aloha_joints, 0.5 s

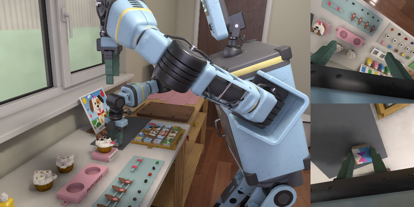R joints 93 31 -86 77 76 -82 -14, 565 -203 21, 0 -1 -100, -87 50 -1, 36. L joints 137 32 -82 78 109 -115 52, 504 203 437, 0 0 -100, 0 100 0, 110. Torso joints 454. Base. Camera 365 1017 605, 1 -95 -30, -100 -1 2
[2.397, 0.551, -1.430, 1.355, 1.904, -2.014, 0.909, 1.00, 1.630, 0.549, -1.498, 1.350, 1.330, -1.436, -0.243, 0.33, 0.454, 0.000, 0.000, 0.000]

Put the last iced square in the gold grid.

[2.397, 0.550, -1.430, 1.355, 1.904, -2.014, 0.910, 1.00, 1.656, 0.593, -1.462, 1.422, 1.345, -1.495, -0.084, 0.31, 0.454, 0.000, 0.000, 0.000]
